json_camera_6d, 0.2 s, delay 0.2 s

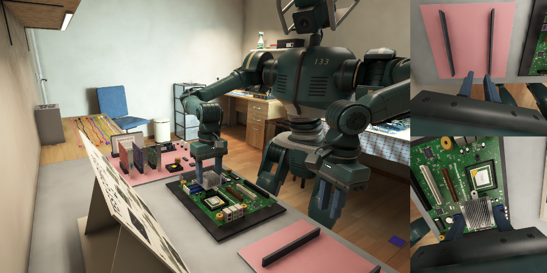R 12 130 763, 0 95 30, -85 16 -49, 57. L 277 160 527, 0 95 31, -29 -29 91, 24. Base. Camera 443, 1 -95 -31
{"right": {"position": [0.012, 0.130, 0.763], "rotation": [0.519, 0.258, -0.815, -0.855, 0.161, -0.493], "gripper": 0.057}, "left": {"position": [0.277, 0.160, 0.527], "rotation": [-0.956, 0.091, -0.278, -0.293, -0.294, 0.910], "gripper": 0.024}, "base": [0.000, 0.000, 0.000]}

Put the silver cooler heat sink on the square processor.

{"right": {"position": [0.027, 0.150, 0.699], "rotation": [0.527, 0.252, -0.812, -0.850, 0.157, -0.503], "gripper": 0.051}, "left": {"position": [0.277, 0.160, 0.527], "rotation": [-0.956, 0.090, -0.278, -0.293, -0.295, 0.910], "gripper": 0.024}, "base": [0.000, 0.000, 0.000]}
